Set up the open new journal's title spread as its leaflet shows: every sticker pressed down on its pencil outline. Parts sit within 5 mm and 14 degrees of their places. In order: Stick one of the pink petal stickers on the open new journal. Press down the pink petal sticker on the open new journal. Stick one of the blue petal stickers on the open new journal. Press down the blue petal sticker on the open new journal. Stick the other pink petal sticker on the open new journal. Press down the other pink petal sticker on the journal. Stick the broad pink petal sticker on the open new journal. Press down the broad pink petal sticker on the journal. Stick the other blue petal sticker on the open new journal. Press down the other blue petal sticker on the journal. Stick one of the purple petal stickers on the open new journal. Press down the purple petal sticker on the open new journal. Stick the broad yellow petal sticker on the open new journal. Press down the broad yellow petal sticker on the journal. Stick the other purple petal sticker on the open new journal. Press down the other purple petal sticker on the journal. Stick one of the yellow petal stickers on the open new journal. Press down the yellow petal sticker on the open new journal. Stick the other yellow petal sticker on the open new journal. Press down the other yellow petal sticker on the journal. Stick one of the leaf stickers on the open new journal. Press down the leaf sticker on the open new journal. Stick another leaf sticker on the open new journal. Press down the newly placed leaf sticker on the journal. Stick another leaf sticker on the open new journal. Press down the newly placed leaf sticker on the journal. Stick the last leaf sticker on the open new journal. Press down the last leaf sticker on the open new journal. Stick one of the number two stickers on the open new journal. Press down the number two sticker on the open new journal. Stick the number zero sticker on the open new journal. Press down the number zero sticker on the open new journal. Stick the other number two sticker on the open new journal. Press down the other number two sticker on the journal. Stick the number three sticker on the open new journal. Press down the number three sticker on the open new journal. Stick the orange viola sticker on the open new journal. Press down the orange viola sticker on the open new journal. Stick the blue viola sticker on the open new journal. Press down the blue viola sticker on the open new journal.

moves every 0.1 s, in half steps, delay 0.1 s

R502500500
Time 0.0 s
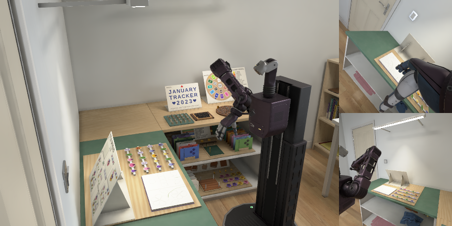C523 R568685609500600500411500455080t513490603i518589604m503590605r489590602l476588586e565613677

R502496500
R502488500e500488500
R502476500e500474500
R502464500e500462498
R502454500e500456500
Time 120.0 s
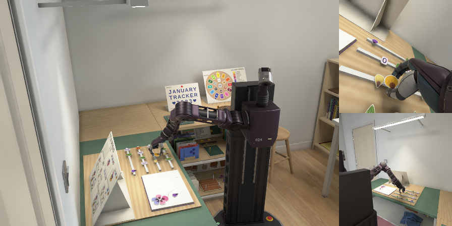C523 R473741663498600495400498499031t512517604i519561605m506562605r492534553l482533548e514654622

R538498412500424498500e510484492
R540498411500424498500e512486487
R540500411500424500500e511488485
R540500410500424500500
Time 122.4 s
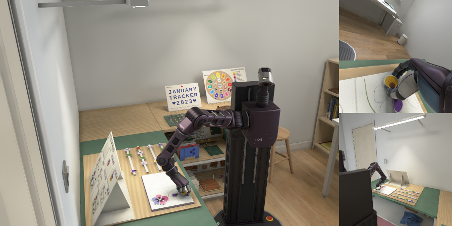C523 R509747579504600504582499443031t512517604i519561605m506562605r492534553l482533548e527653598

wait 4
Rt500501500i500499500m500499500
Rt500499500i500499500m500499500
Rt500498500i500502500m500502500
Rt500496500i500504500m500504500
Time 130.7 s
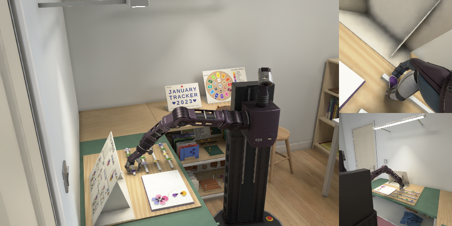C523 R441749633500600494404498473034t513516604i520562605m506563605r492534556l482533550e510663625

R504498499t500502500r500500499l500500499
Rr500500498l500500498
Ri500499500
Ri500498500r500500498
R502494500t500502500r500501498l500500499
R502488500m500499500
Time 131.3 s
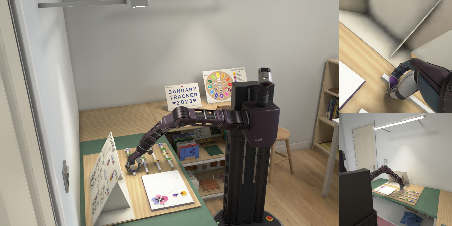C523 R441748633500600494404498473032t513517604i520562605m506562605r492534554l482533548e510663625

R502482500
R504480499t500502500m500499500
R502486500t500502500i500499500m500499500
Ri500499500m500499500
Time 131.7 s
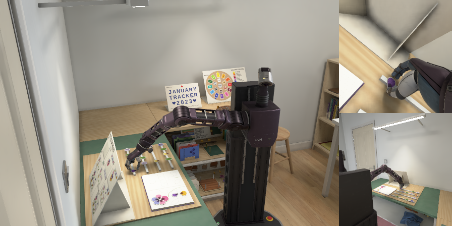C523 R441746633500600494404498473029t513519604i520560605m506561605r492534552l482533548e511661624

R502498500r500499503l501500502
Rt500502500i500499500m500499500r500499502l501500501
Rt500499500r500499502l500500501
Rt500492500i500507500m500506500r500500501l500500501
hold
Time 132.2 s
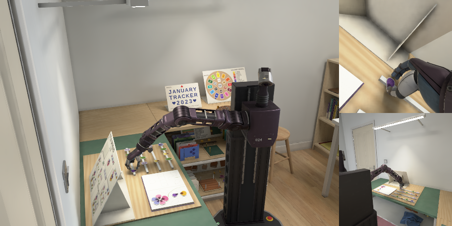C523 R441745633500600494404498473026t513521604i520559605m506560605r492534554l482533549e511661624

hold
Ri500502500
hold
hold
hold
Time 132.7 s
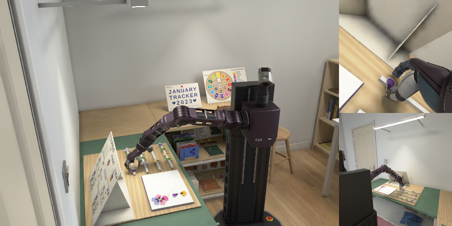C523 R441745633500600494404498473040t513513604i520566605m506566605r492534555l482533550e511661624

R502500500500502500500
R502502500500504500500
R502504500500504500500
R504504501
R504508501500502502500
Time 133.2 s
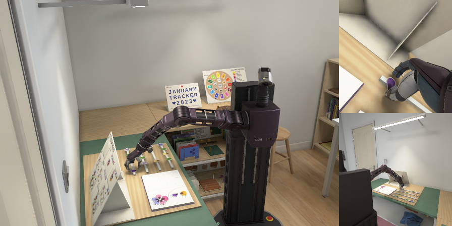C523 R441746633500600494403498475040t513513604i520566605m506566605r492534555l482533550e511661624

R504510499
R502512500
R502510500
hold
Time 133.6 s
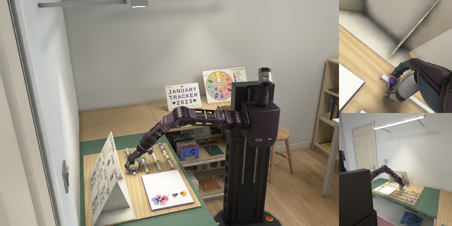C523 R441748633499600495403498475040t513513604i520566605m506566605r492534555l482533550e510662624

hold
hold
Rt500505500i500495500m500496500
R502498500500500498500
Rt500505500i500495500m500496500
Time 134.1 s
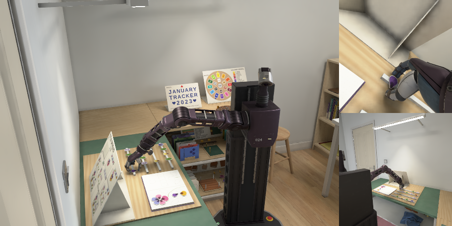C523 R441748633499600495403498475037t513514604i520564605m506564605r492534555l482533550e510662624

Rt500501500i500499500
Rt500502500i500499500r500500499l500500499
Rr500500498
Rt500503500i500498500l500500498
Rm500499500
R502494500i500497500r500501499
R502490500m500498500
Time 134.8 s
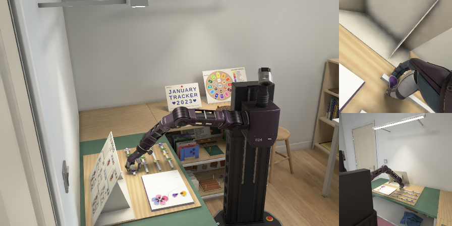C523 R441748633500600494403499475031t513518605i520561606m506562605r492534553l482533548e510662624

R504482499t500503500
R504480499m500498500
Rt500503500i500498500
R502494500t500499500i500500499r500499502l500500501
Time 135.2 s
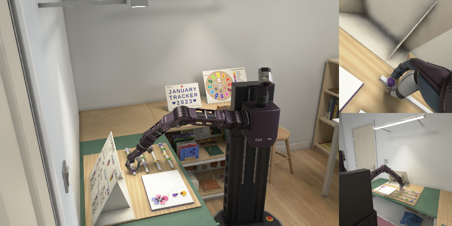C523 R441745633500600494403499475026t513520605i520559606m505560605r492534553l482533548e511661623

Rt500499500i500501500
Ri500501500r500500502
Rr500500501l500500501
Rt500494500i500506500m500506500
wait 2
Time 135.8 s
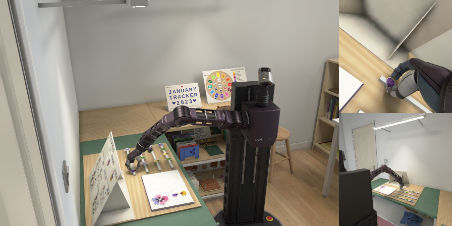C523 R441745633500600494403499475029t513519605i520560605m505560605r492534555l482533549e511661623

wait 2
Rt500499500
hold
R502500500
R502502500500502502500
R502502500
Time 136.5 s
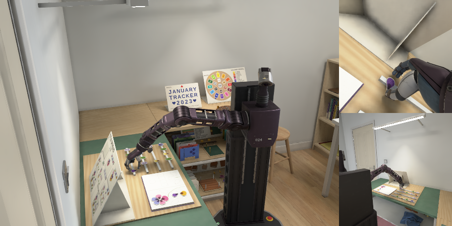C523 R441745633500600494403499475039t513513605i520565605m506565605r492534555l482533549e511661623

R502504500
R502508500
R502512500
R502512500
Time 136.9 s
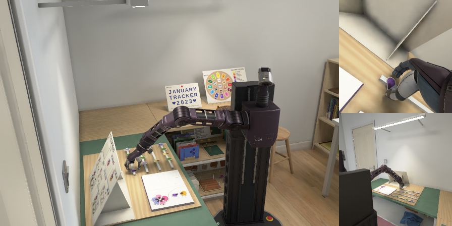C523 R441746633499600494403498476039t513513605i520565605m506565605r492534555l482533549e511661624

R502510500500502500500
hold
hold
R504498499
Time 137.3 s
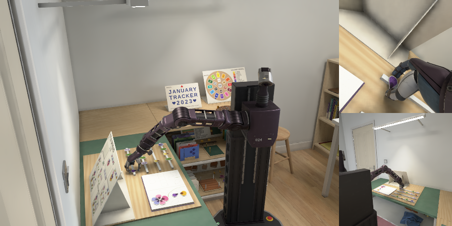C523 R440749633499600495403498477039t513513605i520565605m506565605r492534555l482533549e510663624

hold
Rt500505500i500495500m500495500
hold
Rt500505500i500495500
Ri500499500m500499500l501500500
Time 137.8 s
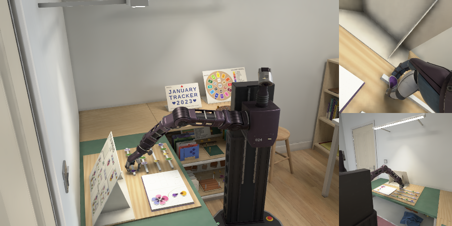C523 R441749633499600494403498477032t513517605i520561605m505561605r492534555l482533549e510662624

Rr500500499l501500499
Rt500504500i500498500m500499500r500500498
Rm500498500
Rl500500499
Rt500504499
Rr500501499
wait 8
R502496500
R502492500
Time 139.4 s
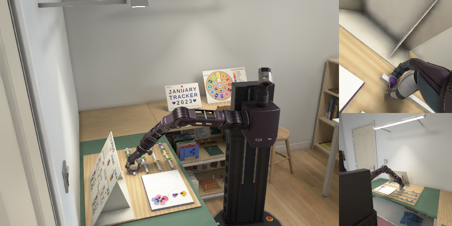C523 R441749633499600494403498477031t513517605i520561606m505561605r492535553l482533548e510662624

R504486499
R504480499
R504482499
R502490500
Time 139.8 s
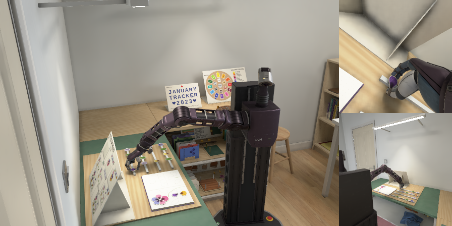C523 R441746633499600494403498477031t513518605i520561606m505561605r492535553l482533548e511661623

hold
hold
hold
R516490488500504500500
R532482477498510498500
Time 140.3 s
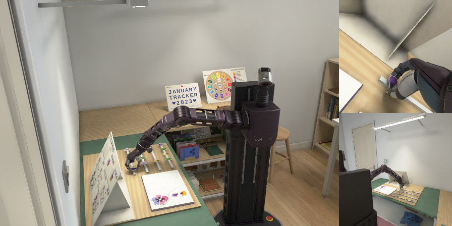C523 R440745633499600494403498477031t513518605i520561606m505561605r492535553l482533548e511661623

R550476458496518499500
R568478444494524499500t501503499i499497499m500498499
R585482430492532500500
R598490422492536500500
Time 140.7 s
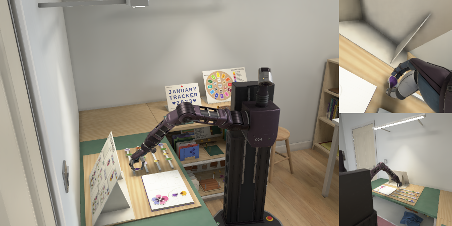C523 R449741626499600491401498488030t513518604i520561606m505561605r492535553l482533548e517652615

R605496416489540498500
R606498414489540498500
R604500414490540500500
R603502416490538502500
